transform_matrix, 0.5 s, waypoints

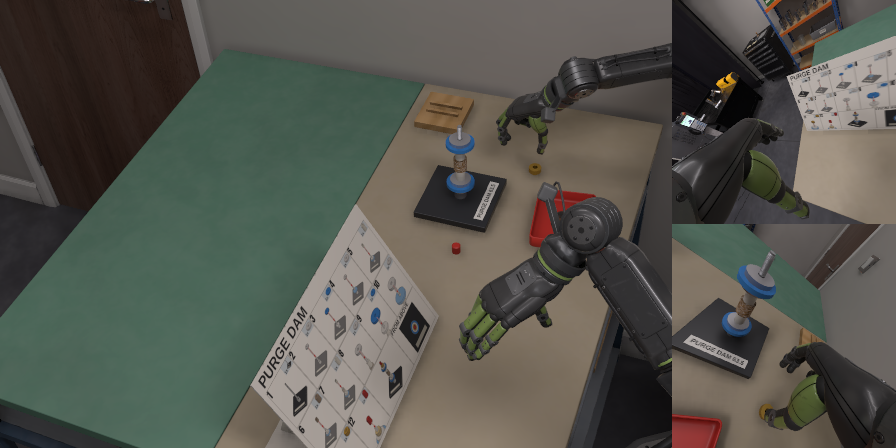R 246 -589 102, 0 -1 -100, 70 -71 1, 65, tips 15 7 125, 24 87 126, 6 86 126, -10 40 66, -22 39 60. L 525 75 365, 0 0 -100, -100 0 0, 96, tips 15 12 123, 21 -106 124, 4 -106 125, -13 -107 122, -28 -104 102. Base. Camera 838 887 1459, -8 -71 -70, -97 21 -10
right matrix: 0.711 0.703 0.002 0.246 0.703 -0.711 -0.005 -0.589 -0.002 0.005 -1.000 0.102; gripper: 0.065; thumb: 0.015 0.007 0.125; index: 0.024 0.087 0.126; middle: 0.006 0.086 0.126; ring: -0.010 0.040 0.066; little: -0.022 0.039 0.060
left matrix: 0.000 -1.000 -0.002 0.525 -1.000 0.000 0.002 0.075 -0.002 0.002 -1.000 0.365; gripper: 0.096; thumb: 0.015 0.012 0.123; index: 0.021 -0.106 0.124; middle: 0.004 -0.106 0.125; ring: -0.013 -0.107 0.122; little: -0.028 -0.104 0.102
base: 0.000 0.000 0.000

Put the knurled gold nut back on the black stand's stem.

right matrix: 0.711 0.703 0.002 0.209 0.703 -0.711 -0.005 -0.596 -0.002 0.005 -1.000 0.040; middle: 0.006 0.087 0.126; little: -0.021 0.039 0.059
left matrix: 0.000 -1.000 -0.001 0.524 -1.000 0.000 0.002 0.075 -0.002 0.001 -1.000 0.365
